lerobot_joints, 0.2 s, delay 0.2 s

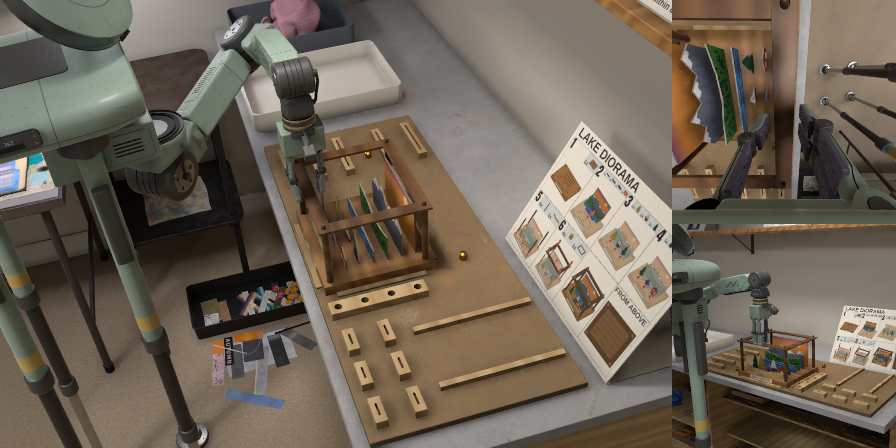R joints -42 107 59 131 56 100 1, 485 -147 197, 0 0 -100, -99 14 0, 38. Torso joints 617. Base. Camera 117 -1370 1126, 25 73 -63, 92 -39 -9
{"j1.pos": -42.1, "j2.pos": 107.2, "j3.pos": 59.0, "j4.pos": 131.0, "j5.pos": 56.4, "j6.pos": 100.1, "j7.pos": 1.2, "grip.pos": 32, "t1.pos": 617.4, "forward.pos": 0.0, "left.pos": 0.0, "turn_left.pos": 0.0}

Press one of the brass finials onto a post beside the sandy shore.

{"j1.pos": -46.8, "j2.pos": 109.1, "j3.pos": 56.3, "j4.pos": 129.3, "j5.pos": 53.4, "j6.pos": 101.4, "j7.pos": -4.1, "grip.pos": 40, "t1.pos": 617.3, "forward.pos": -0.1, "left.pos": -0.1, "turn_left.pos": 0.0}
